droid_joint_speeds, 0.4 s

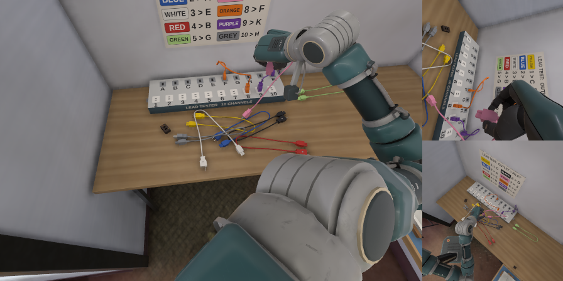R joints -45 49 71 133 58 -74 -29, 326 -516 336, 19 -60 -77, 96 29 1, 9, tips 15 29 124, 16 59 125, 7 45 62, -10 44 55, -22 43 50. Torso joints 785. Base. Head -45 57. Camera 99 -55 693, 38 -38 -84, -71 -71 0

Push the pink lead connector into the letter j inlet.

[0.00, 0.00, 0.00, 0.00, 0.00, 0.00, 0.00, 1.00, 0.000, 0.000, 0.000, 0.000, 0.000, 0.000, 0.000, 0.000, 0.000, 0.000, 0.000, 0.000, 0.000, 0.000, 0.000, 0.000, 0.000, 0.000, 0.000, 0.00, 0.00]
